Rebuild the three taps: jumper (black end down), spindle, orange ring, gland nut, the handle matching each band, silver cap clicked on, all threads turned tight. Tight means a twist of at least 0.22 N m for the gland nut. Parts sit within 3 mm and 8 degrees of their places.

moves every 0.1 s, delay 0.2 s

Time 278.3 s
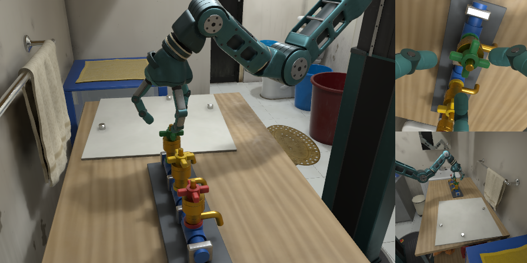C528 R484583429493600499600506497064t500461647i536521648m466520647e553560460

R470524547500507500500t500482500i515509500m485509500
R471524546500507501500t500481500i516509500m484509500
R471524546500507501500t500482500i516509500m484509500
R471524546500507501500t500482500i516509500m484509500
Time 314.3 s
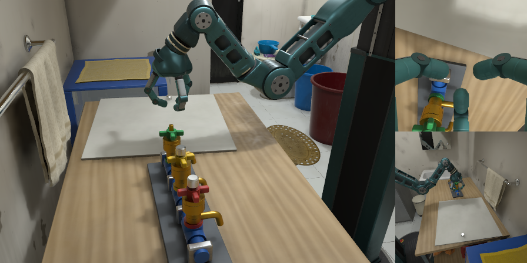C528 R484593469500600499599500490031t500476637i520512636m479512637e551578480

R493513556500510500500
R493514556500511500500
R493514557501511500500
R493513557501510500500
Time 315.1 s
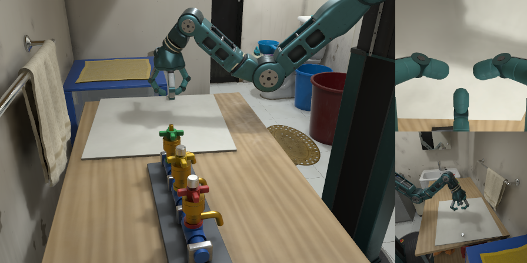C528 R479603513500600499593499463031t500476637i520512636m479512637e551580500

R493513556501510500500
R493513556500510501500
R494513553500510501500
R495510543501508501500
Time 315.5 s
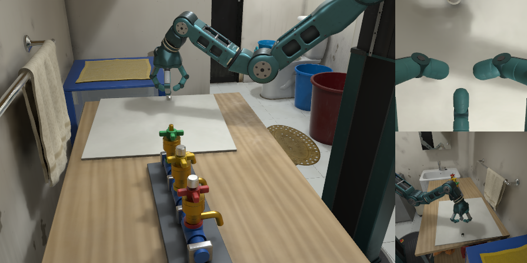C528 R476609539500600499585499448031t500476637i520512636m479512637e550576513

R496507531501506500500
R498504516
hold
hold
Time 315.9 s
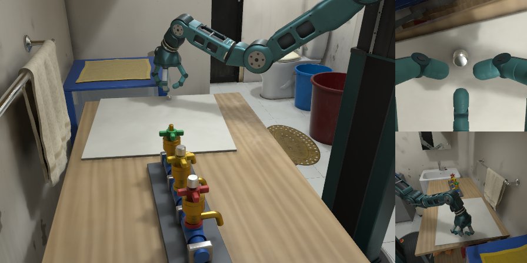C528 R474613552500600499580499440031t500476637i520512636m479512637e548572519

hold
hold
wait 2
R500499499
hold
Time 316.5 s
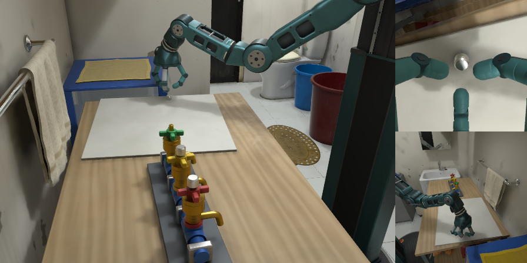C528 R474613553500600500580500440031t500476637i520512636m479512637e548572519

hold
hold
R500511500
R500521499t500503500i498499501m503498500
R501524499500501500500t500505500i496498501m505497500
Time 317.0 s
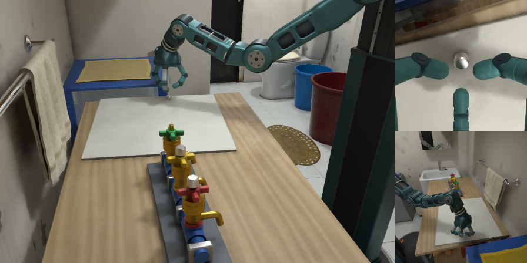C528 R474614552500600500580500440031t500476637i520512636m479512637e548572519

R500518500t500505500i496498500
R500511500t500504500i495497500m505497500
Rt500504500i495497500m505497500
Rt500504500i495497500m505497500
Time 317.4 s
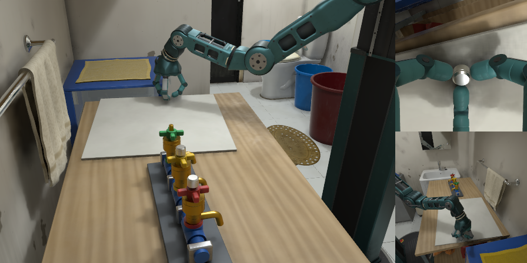C528 R474622552500600500580500440021t500482637i516509637m484509637e549574519

Rt500499499i499499499m501499499
Rt500503496i493496494m507496494
Rt500508493i487493489m513493489
R500499500t500512491i484491486m516490486
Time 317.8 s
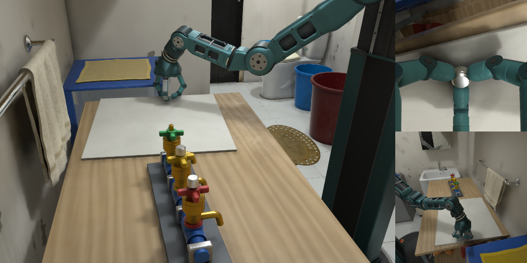C528 R474622552500600500580500440017t500483637i514508637m486508637e549574519

R500492498500499500500t500511493i485491488m515491488
R501483493
R502478477500496500500
R504478461500494500500
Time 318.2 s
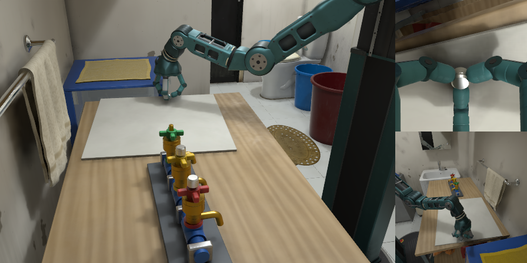C528 R474620552500600500580500440015t500484635i513508635m487508636e549574518

R505480449500492500500
R506483443500491499500
R506484442500491499500
R506485442500491499500
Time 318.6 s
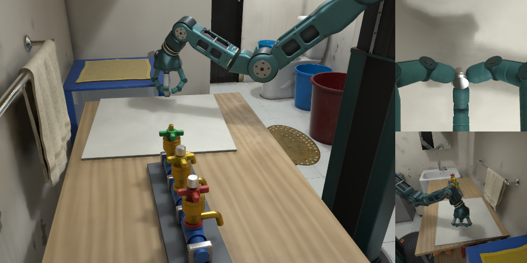C528 R476611535499600500585501448015t500484635i513508635m487508636e550577512

R505485443499491500500
R506485442499490500500
R506485442499491500500
R506485442500491499500
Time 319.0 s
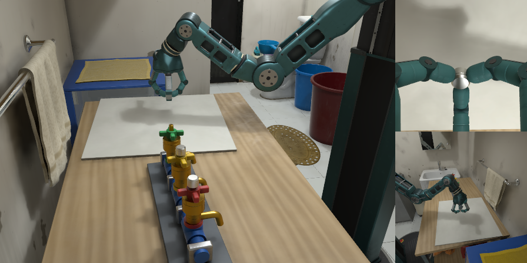C528 R478605512499600500591501459015t500484635i513508635m487508636e552580501

R505485442500491499500
R505484442500491500500
R506485443499491500500
R506485443499491500500
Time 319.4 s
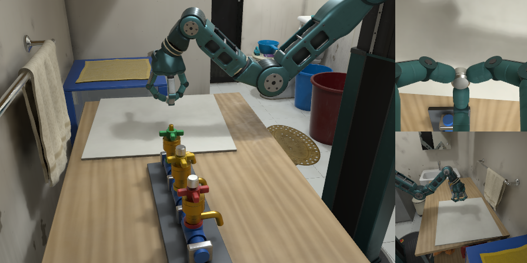C528 R480599488500600500596501472015t500484635i513508635m487508636e551580490

R506485442500490499500
R505485442500490499500
R505484442500491500500
R506485443499491500500
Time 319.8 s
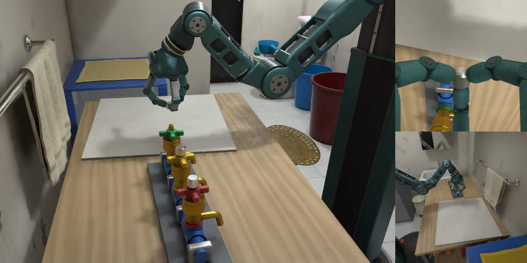C528 R483592461500600500599500487015t500484635i513508635m487508636e549575475

R506485443499491500500
R505485446499491500500
R504488456500493500500
R504492468500495500500
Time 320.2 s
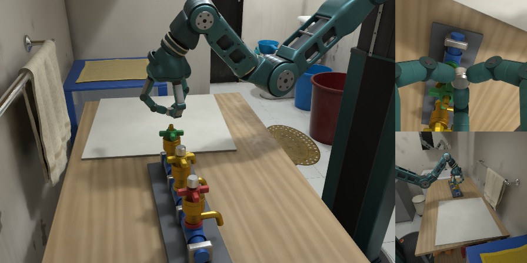C528 R485585438500600500600500499015t500484635i513508635m487508636e549568462

R502496483
hold
R500499500
hold
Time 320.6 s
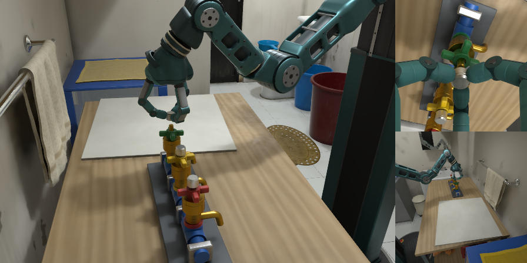C528 R486583429500600500600500504015t500484635i513508635m487508636e549565458

R500500500
hold
R500502500t500517488i478486478m523486478
R500505501501500499500t500523481i471482467m529482466
R500507501501500498500t500524480i471482466m529482465
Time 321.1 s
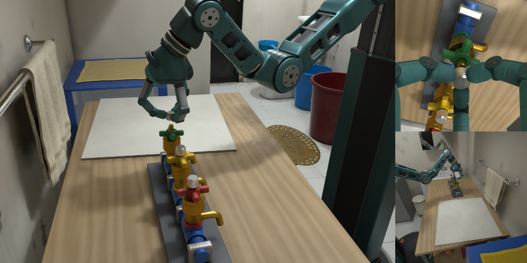C528 R486583429500600500600500504015t500484635i513508635m487508636e549565458

R500508500i470482465m530482465
R500509500t500524479i470482465m529482465
R500511500i471482466m529482466
R500512500
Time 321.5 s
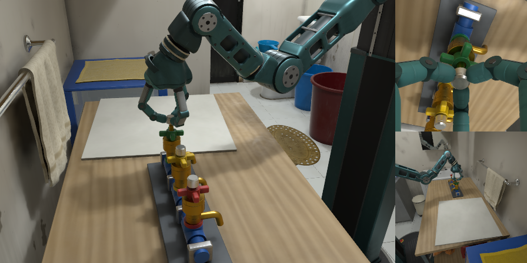C528 R486587429502600501600498504014t500484636i513508635m487508635e549565458

R500512500
R500512500
R500515500
R500516500
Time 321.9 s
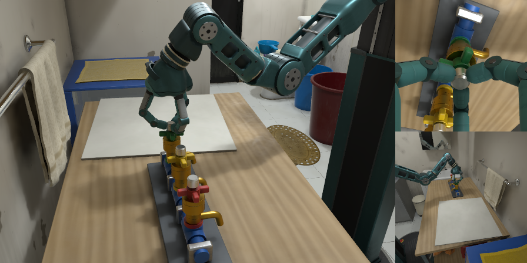C528 R486590429501600501600499504014t500484636i513508635m487508635e550567459

hold
hold
R499506500
R499499500
R499497500
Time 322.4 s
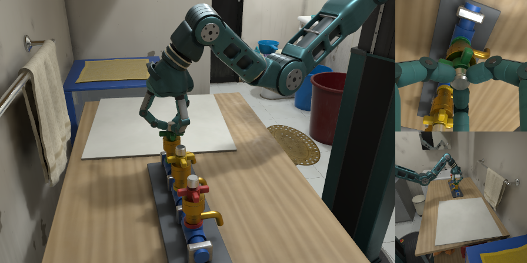C528 R486590429500600500600500504015t500484635i513508635m487508635e551568459

hold
hold
R500500500t500519484i475486476m525486476
R499501500t500507495i490494493m510494493
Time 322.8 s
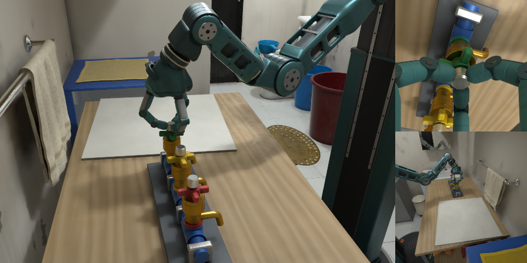C528 R486590429502600501600498504014t500484636i513508635m487508635e550567459

Rt500499500i499500500m501500500
R499502500t500498500i501500500m499500500
Rt500498500i502501500m499501500
Rt500498500i502501500m498501500
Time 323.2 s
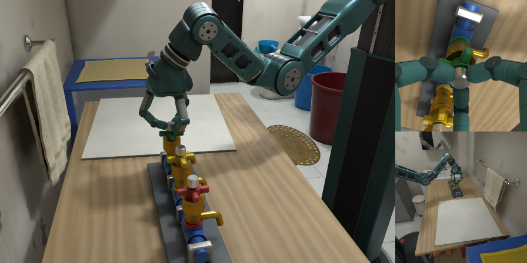C528 R486590429502600501600498504015t500483636i513508636m487508636e550567459

R500501500t500495500i505503500m496502500
R500499500t500496500i505503500m495503500
R501494500m497502500
R501488500i501501500
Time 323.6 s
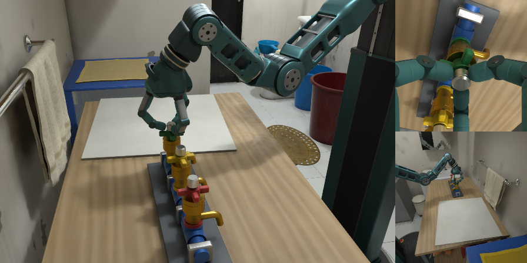C528 R486590429502600501600498504021t500480636i516509636m484509636e550567459

R503481501
R506476504499499502500t500498500i502501500m498501500
R519477511498500504500t500492500i507504500m493504500
R533482518496500507500t500488503i512507505m488507505
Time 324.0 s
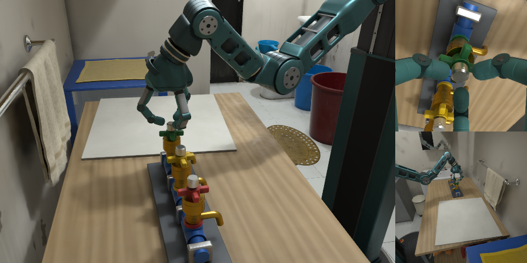C528 R487586429502600501600498504028t500478636i519511636m481511636e549565458

R541487522495500508500t500486510i514508513m485509513
R542491522495500508500t500488511
R535494519497500507500t500493508i506503507
R525497513498500505500
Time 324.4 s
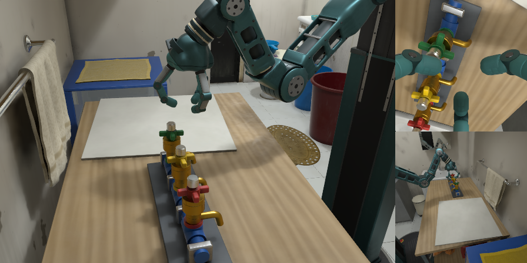C528 R498578435492600495600508504052t500466640i530517642m470517642e555573461

R512499507
R504500502
hold
hold
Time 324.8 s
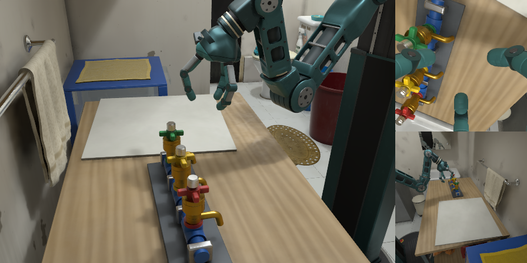C528 R508576441484598492599516503066t500459649i536521649m464521649e561580463

hold
hold
hold
hold
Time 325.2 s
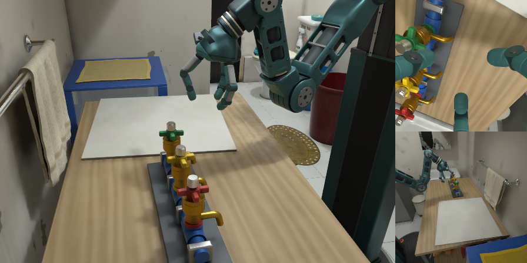C528 R508576441485598492599516503066t500459648i536521649m464521649e561580463

hold
hold
hold
hold
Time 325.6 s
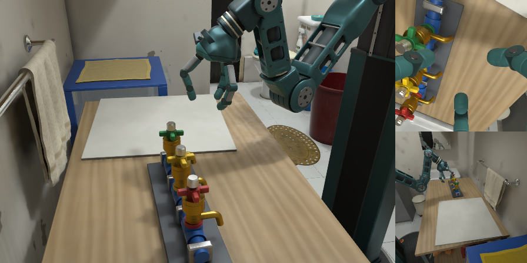C528 R508576441485598492599516503066t500459648i536521649m464521649e561580463

hold
hold
hold
hold
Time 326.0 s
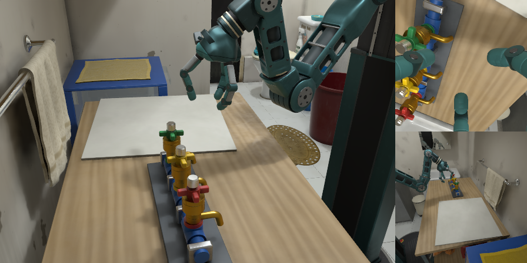C528 R508576441485598492599516503066t500459648i536521649m464521649e561580463

done
